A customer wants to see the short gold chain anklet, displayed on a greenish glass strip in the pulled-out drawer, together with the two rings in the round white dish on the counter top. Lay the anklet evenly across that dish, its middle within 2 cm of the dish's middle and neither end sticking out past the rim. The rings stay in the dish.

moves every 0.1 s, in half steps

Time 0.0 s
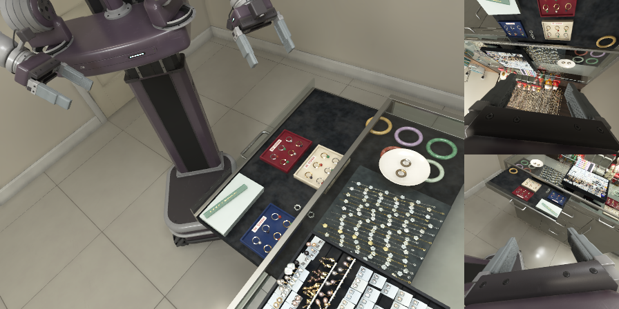C549 R381609400573564476492472404094e339508440 L499614412532564430585512551094e461512459

R499500502 L499498502
L492504491500494503500
L483512476502488507500
R498498499 L475522461501480511500
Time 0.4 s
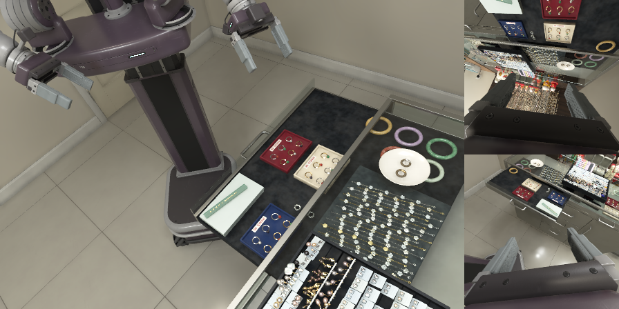C549 R381609400573564476492472404094e339508440 L498616410534565432583514554094e460512457

L466528449502474517500
L465532448504472521500
L464534453502472523500
L466534457502472523500
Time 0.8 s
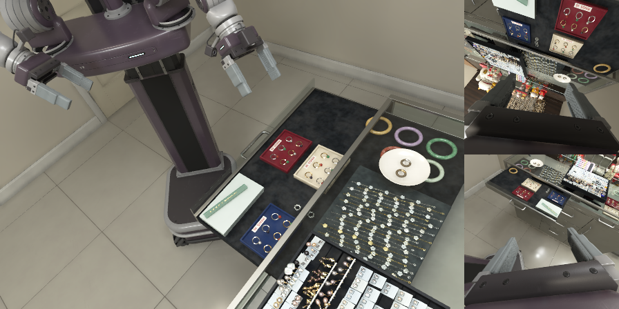C549 R381609400573564476492472404094e339508440 L490624398537572442565525572094e457515446

L469532462505474522500
L472532464507474523500
L474530466505474525500
L476530470505474525500
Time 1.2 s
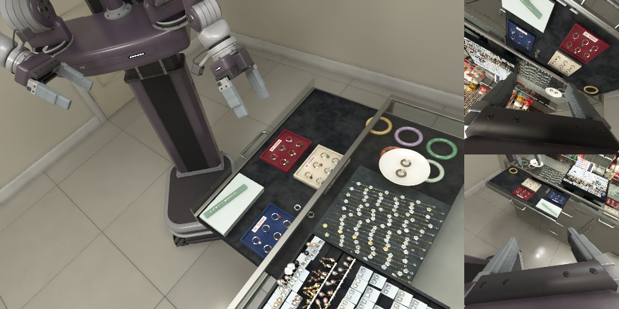C549 R381609400573564476492472404094e339508440 L486630391535580452546530583094e454518436

L476528473507476523500
L476528473507476523500
L476526475505476525500
L478526477505476525500
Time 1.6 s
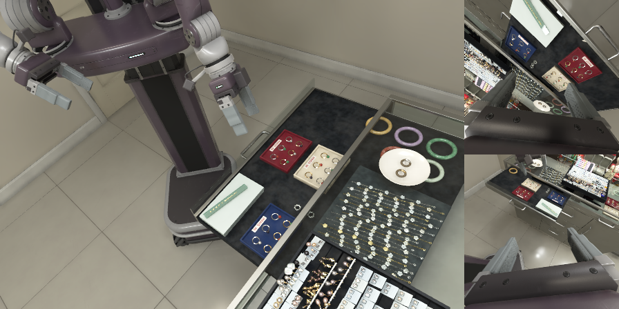C549 R381609400573564476492472404094e339508440 L481637384528588462523532592094e454521428

L478526477505476525500
L476526478507476526500
L476524478507476526500
L476524478507478526500
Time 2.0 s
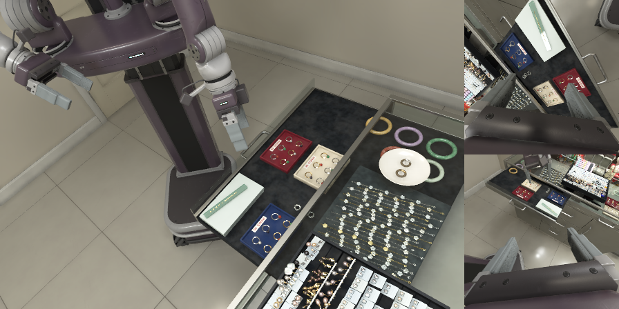C549 R381609400573564476492472404094e339508440 L476644379515595472497529596094e455526421

L478524480505478525500
L478522480504478527500
L478522480506478528500
L478522480504478529500
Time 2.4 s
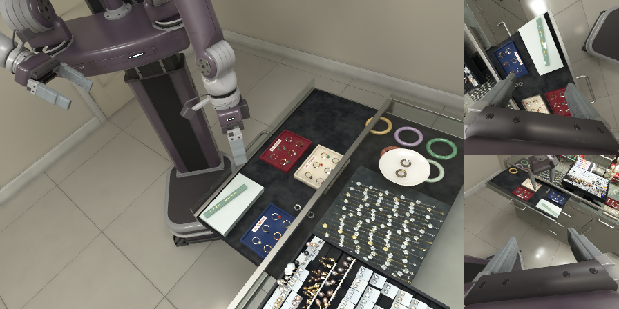C549 R381609400573564476492472404094e339508440 L471650374499597477475522594094e457532418

L479524478503478528460
L479524478501480527460
L478522480502480530460
L480522481502480530490
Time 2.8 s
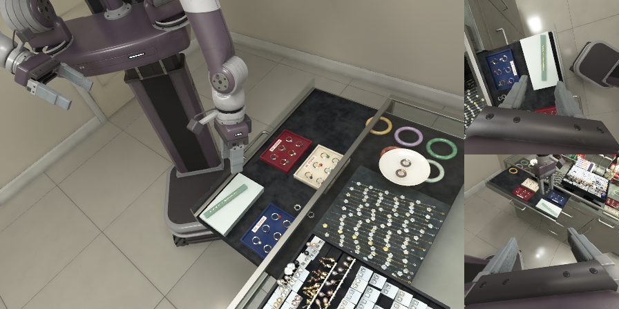C549 R381609400573564476492472404094e339508440 L467655369484596478458514590053e460540414

L480522481500480528500
L481522482499482527500
L486520486498484524500
L489514491499488517500
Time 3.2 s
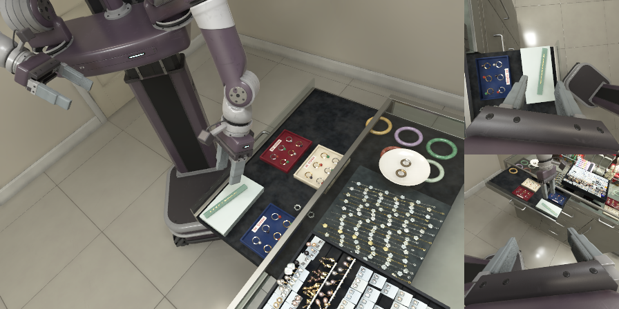C549 R381609400573564476492472404094e339508440 L463661365468591475444503583052e464548411

L491508492500492513500
L494504498499494507500
L497500500
hold
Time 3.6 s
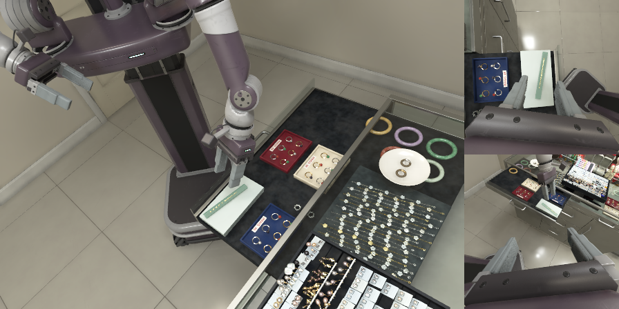C549 R381609400573564476492472404094e339508440 L462662364464589473440500580052e466551410

hold
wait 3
L499498504
hold
hold
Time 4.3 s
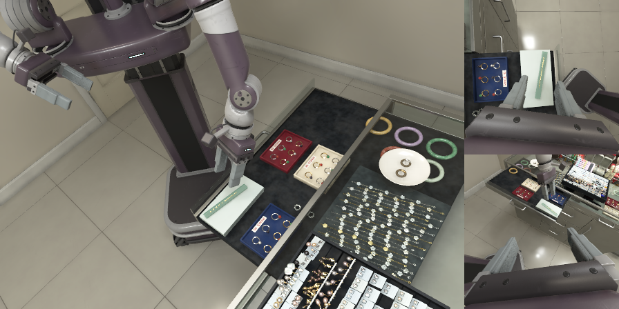C549 R381609400573564476492472404094e339508440 L462662364464589473440500580052e465551410

L497500500500500500460
L496516499500500500460
L491536498500500500468
L487552497
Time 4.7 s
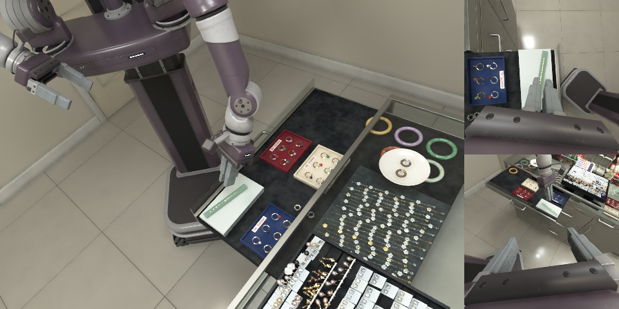C549 R381609400573564476492472404094e339508440 L461666364464589473440500580010e466555409

L487560497
L490556497
L491546498
L494532501
